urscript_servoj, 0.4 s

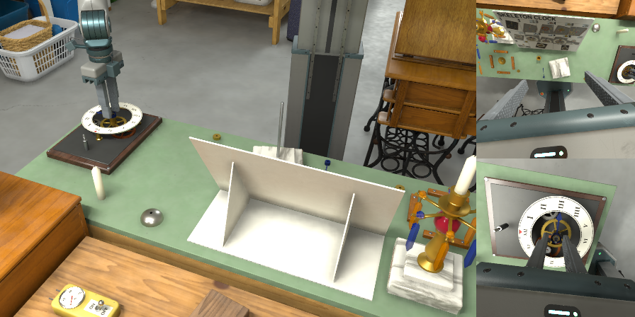R joints 20 89 -69 103 74 -42 123, 315 -619 81, 0 0 -100, -98 21 0, 31. L joints 101 3 -78 94 -78 102 -88, 513 -99 534, 0 0 -100, 0 -100 0, 128. Torso joints 895. Base. Camera 1381 -69 788, -78 -12 -61, -17 99 1
servoj([0.3448, 1.5490, -1.2116, 1.7954, 1.2852, -0.7350, 2.1533]) # right
rq_move(193) # right
servoj([1.7576, 0.0606, -1.3538, 1.6323, -1.3671, 1.7826, -1.5276]) # left
rq_move(0) # left
set_torso([0.895])
set_base([0.000, 0.000, 0.0000])

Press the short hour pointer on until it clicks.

servoj([0.3473, 1.5577, -1.2084, 1.8052, 1.2901, -0.7404, 2.1531]) # right
set_base([0.000, 0.000, 0.0002])
